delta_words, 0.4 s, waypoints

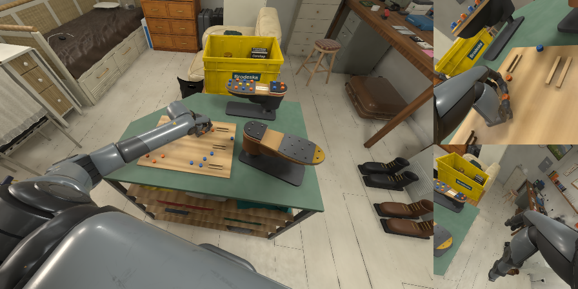R 477 83 229, 0 100 0, 36 0 93, 96, tips 17 -13 122, 29 106 123, 6 107 125, -18 107 121. L -67 618 545, -1 100 0, -63 0 -78, 3, tips 18 -31 107, 25 -58 108, 6 -44 70, -13 -40 62. Base. Head 21 53. Camera 1365, 0 79 61, 100 0 0

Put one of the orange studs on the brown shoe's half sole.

R away 1 L right 2 up 26 near 2 tipaway 0 close 3t500497499i500504499m500500496r500499497 B500500500
